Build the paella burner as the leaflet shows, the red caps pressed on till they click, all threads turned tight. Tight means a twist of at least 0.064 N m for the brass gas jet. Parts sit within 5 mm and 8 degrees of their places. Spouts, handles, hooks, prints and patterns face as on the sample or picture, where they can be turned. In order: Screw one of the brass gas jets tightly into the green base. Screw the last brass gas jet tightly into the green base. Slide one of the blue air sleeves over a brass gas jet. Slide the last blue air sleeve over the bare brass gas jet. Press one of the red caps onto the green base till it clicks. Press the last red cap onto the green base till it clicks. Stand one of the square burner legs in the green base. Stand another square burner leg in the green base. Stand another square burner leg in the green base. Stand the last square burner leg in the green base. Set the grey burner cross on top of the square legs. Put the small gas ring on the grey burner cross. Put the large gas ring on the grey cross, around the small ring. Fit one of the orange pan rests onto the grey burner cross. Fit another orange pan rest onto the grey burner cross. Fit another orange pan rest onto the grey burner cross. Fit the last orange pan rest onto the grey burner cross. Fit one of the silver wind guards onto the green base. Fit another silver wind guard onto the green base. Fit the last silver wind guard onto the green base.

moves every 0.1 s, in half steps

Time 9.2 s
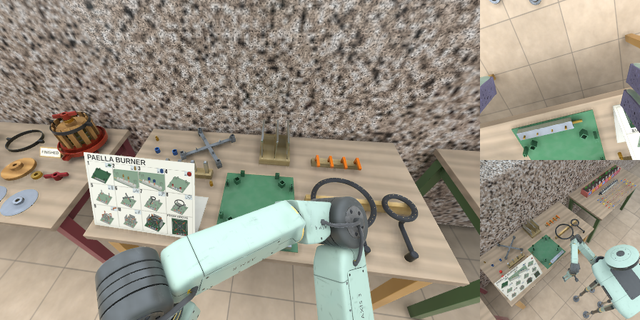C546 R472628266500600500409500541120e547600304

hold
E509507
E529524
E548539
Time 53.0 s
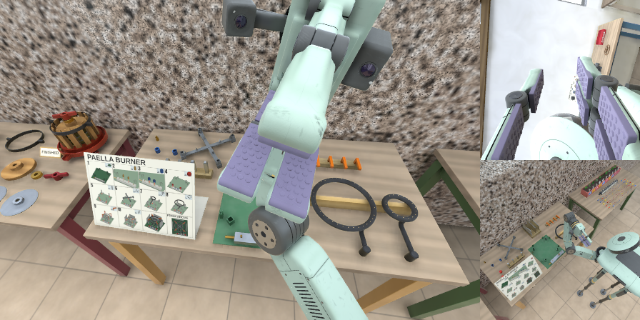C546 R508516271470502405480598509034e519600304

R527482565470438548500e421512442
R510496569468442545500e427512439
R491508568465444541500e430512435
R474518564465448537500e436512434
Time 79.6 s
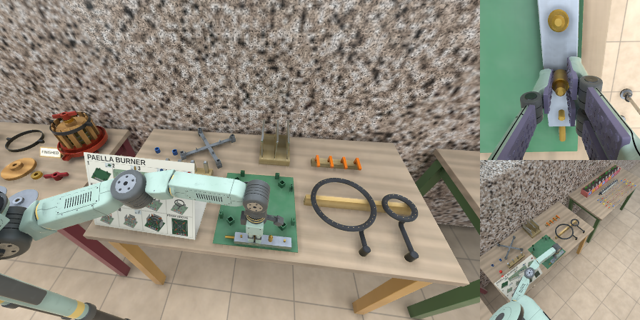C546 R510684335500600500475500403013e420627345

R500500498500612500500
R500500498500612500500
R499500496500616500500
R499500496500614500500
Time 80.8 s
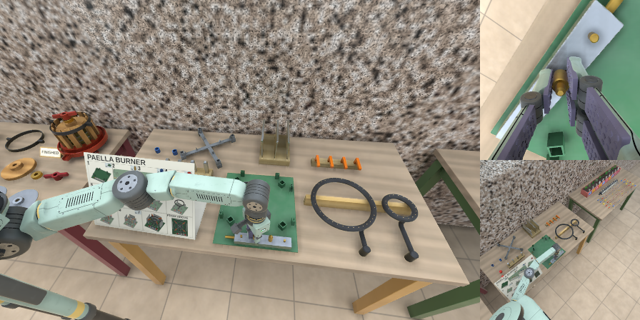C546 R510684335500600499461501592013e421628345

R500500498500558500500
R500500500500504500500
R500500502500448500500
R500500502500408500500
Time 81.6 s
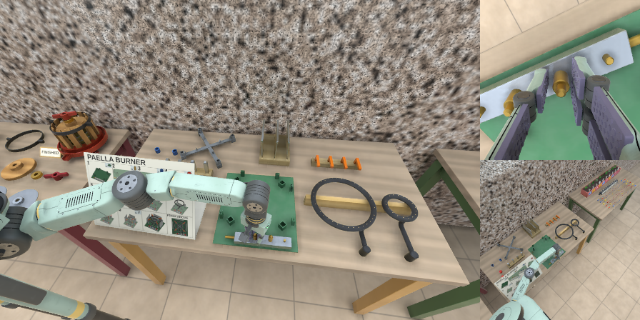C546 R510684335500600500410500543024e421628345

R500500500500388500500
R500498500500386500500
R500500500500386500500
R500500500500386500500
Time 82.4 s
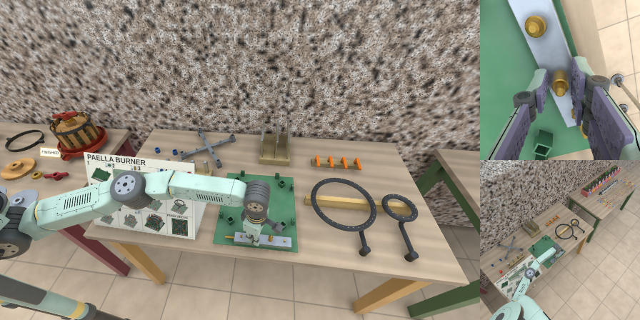C546 R510684335500600500463500407024e421626344

R500500498500386500500
R500500500500388500500
R500500502500386500500
R500500500500388500500
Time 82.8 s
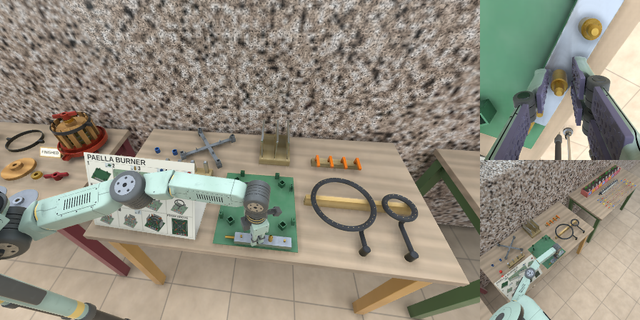C546 R510684335499600500544500410024e421626344

R500500500500386500500
R500500500500388500500
R500500500500388500500
R500500500500388500500
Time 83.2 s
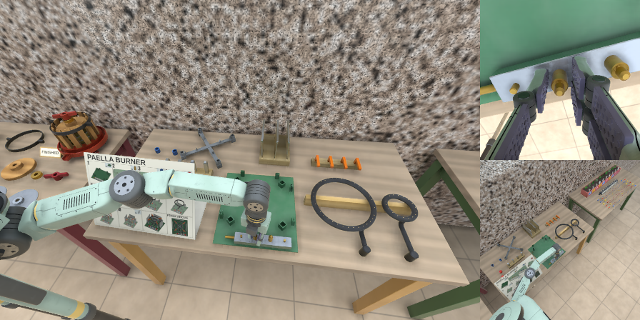C546 R510684335500600500596500472024e421625344

R500500500500388500500
R500500500500396500500
R500500500500434500500
R500500500500474500500
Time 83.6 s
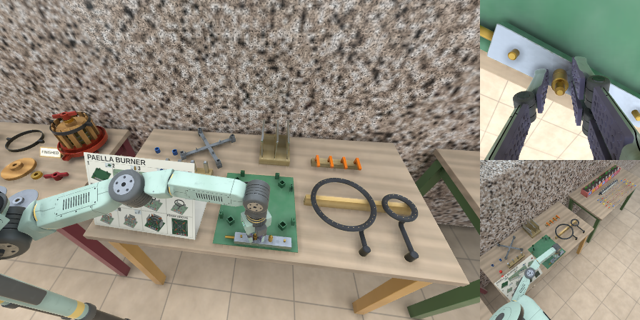C546 R510684335500600500592500540024e420625344

hold
hold
R500500500500508500476
R500500500500522500500
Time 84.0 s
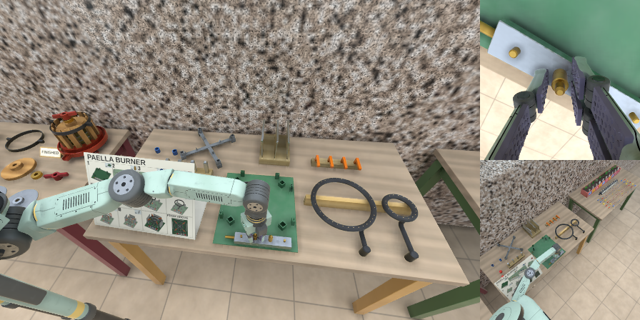C546 R510684335500600500591500542024e420625344

R500500500500558500500
R500500500500594500500
R500500500500610500500
R500500500500612500500
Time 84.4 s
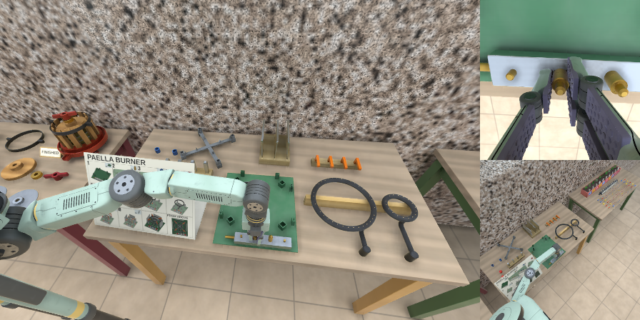C546 R510684335500600500599500483014e421625344

R500500500500612500500
R502500500500614500500
R502500498500614500500
R502500498500612498500
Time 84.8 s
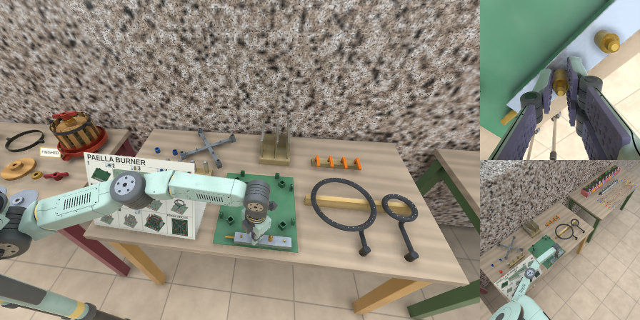C546 R510684335499600500555501416014e421626344

R502500498500614498500
R502500498500614500500
R502500498500612500500
R500500498500612500500
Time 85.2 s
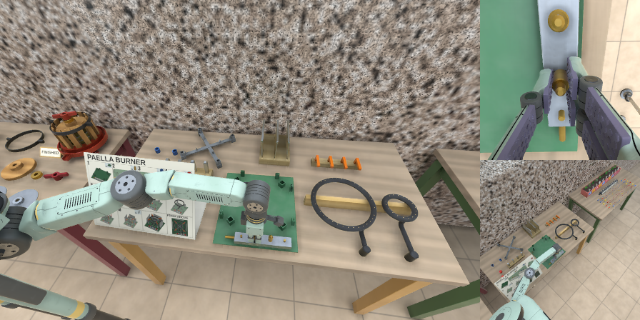C546 R510684335500600500485500401013e421627345

R500500498500614500500
R500500498500612500500
R500500498500614500500
R500500498500614500500
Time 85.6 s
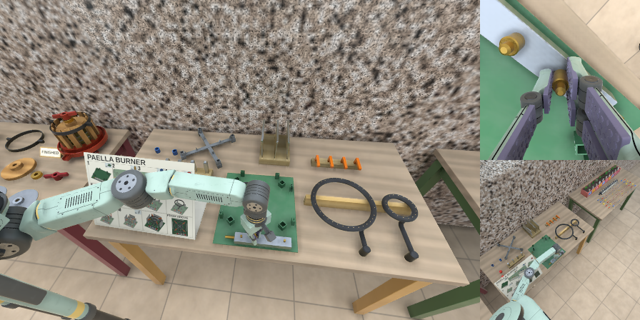C546 R510684335500600500412500453013e420627345

R499500496500614500500
R499500496500614500500
R500500498500614500500
R500500498500612500500
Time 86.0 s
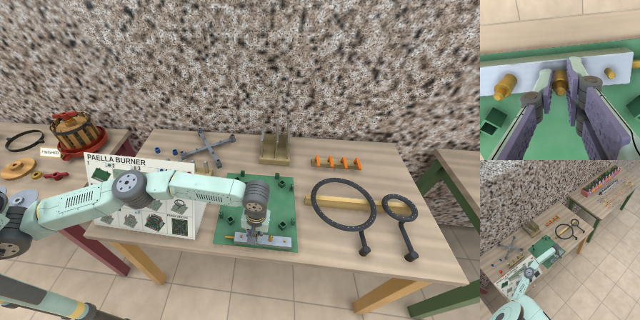C546 R510684335501600500405500532013e420628346

R500500498500616500500
R500500498500612500500
R500500498500612500500
R500500498500606500510
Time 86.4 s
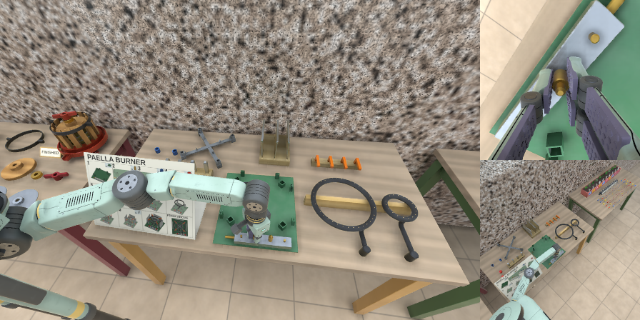C546 R510684335500600500460500591013e421628345

R500500498500562500500
R500500498500504500500
R500502500500448500500
R500500502500408500500
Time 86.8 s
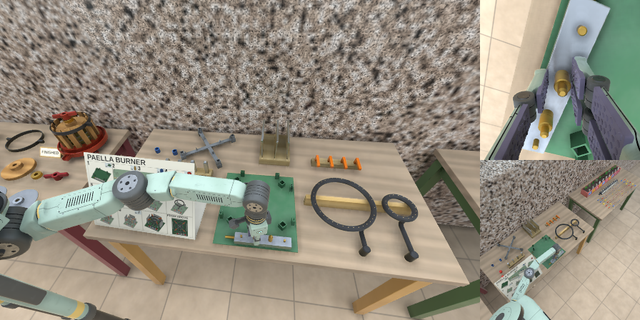C546 R510684334500600500470500596024e421629345

R500500502500392500500
R500500502500388500500
R500500500500388500500
R500500500500388500500
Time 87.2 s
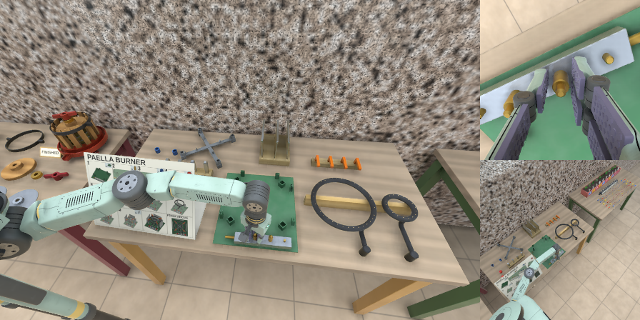C546 R510684335500600500411500545024e421628346

R500500500500388500500
R500500500500388500500
R500498500500390500500e499490496
R500500500500388500500
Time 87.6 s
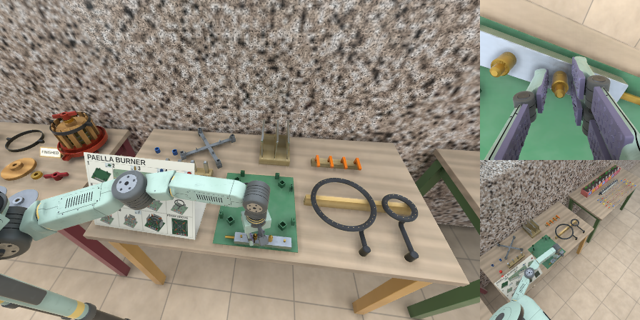C546 R510684335500600500406500466024e421627345

R500500500500388500500
R500500500498386500500
R500500500500388500500
R498500500500390500500
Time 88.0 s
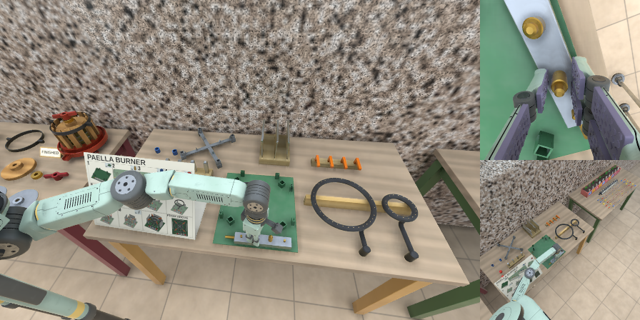C546 R510684335500600500462500408024e421627344

R500500500500392500500
R500500502500388500500
R500500500500388500500
R500500500500390500500
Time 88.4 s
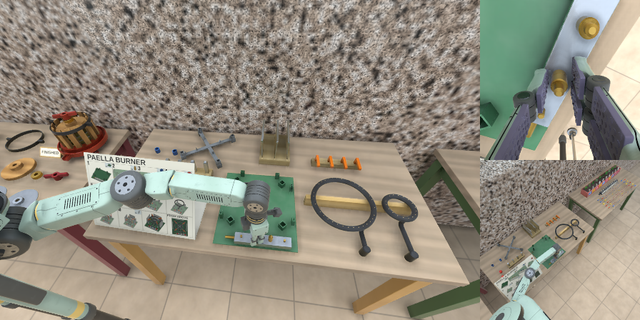C546 R510684335500600500530500405024e421626344

R500500500500388500500
R500500500500390500500
R500500500500388500500
R500500500500388500500
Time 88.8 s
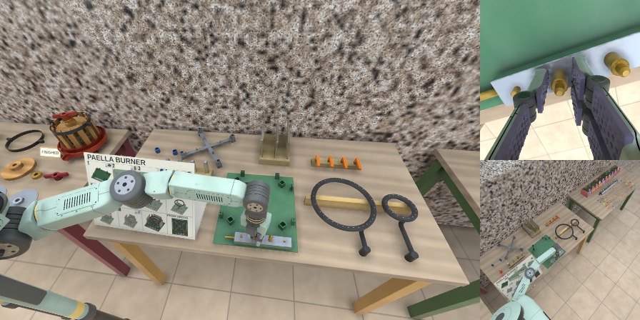C546 R510684335500600500590500456024e421626344

R500500500500386500500
R500500500500396500476
R500500500500442500500
R500500498500496500500
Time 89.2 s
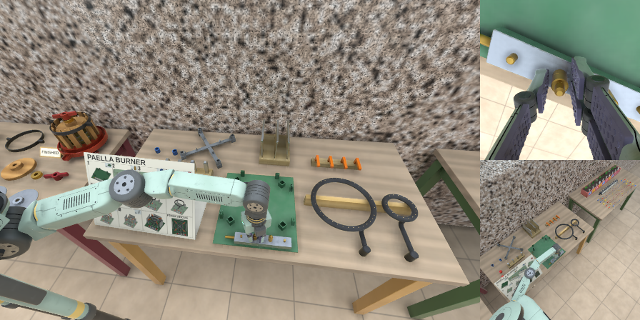C546 R510684335500600500595500532020e420625344

R500500498500552500500
R500500500500592500500
R500500500500610500500
R500500500500612500500
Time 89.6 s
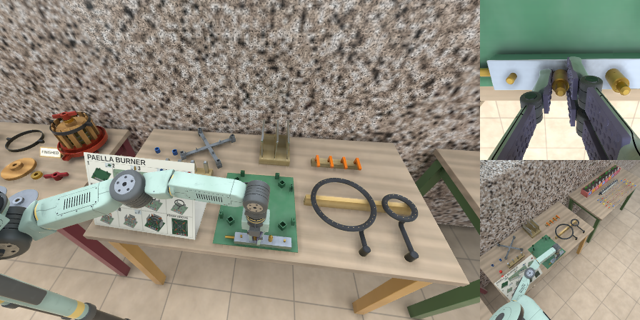C546 R510684335500600500599500487014e420626345

R502500500500614500500
R502500498500612500500
R502500498500612500500
R502500498500612500500
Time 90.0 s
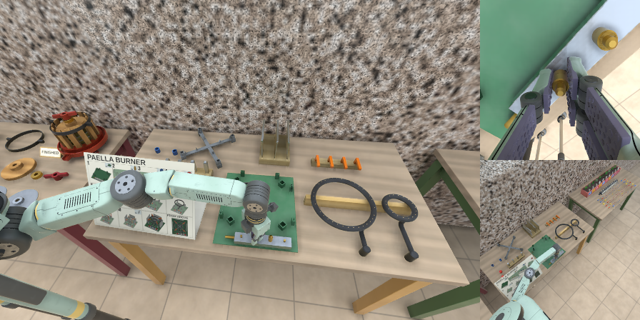C546 R510685335500600500558501418013e421626345

R502500498500614500500
R502500498500614500500
R502500498500616500500
R500498498500614500500
